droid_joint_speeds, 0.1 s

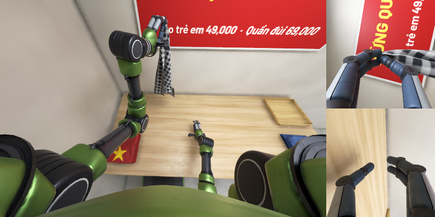R joints 15 -22 102 12 -48 -23, 488 -270 872, 95 4 -30, 30 1 96, 26, tips 0 -22 146, 12 21 147, -12 21 147. L joints -18 42 130 8 -108 -2, 640 0 1529, 87 -44 23, 21 -10 -97, 0, tips 0 4 141, 12 -6 143, -12 -6 143. Torso joints 727. Base. Head 0 57. Camera 103 -1 1719, 54 0 -84, 0 -100 0

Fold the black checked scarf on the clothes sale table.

[0.00, 0.00, 0.00, 0.00, 0.00, 0.00, 0.79, 0.000, 0.000, 0.000, 0.000, 0.000, 0.000, 0.000, 0.000, 0.000, 0.00, 0.00, 0.00, 0.00, 0.00, 0.00, 1.00, 0.000, 0.000, 0.000, 0.000, 0.000, 0.000, 0.000, 0.000, 0.000, 0.000, 0.000, 0.000, 0.00, 0.00, 0.00]
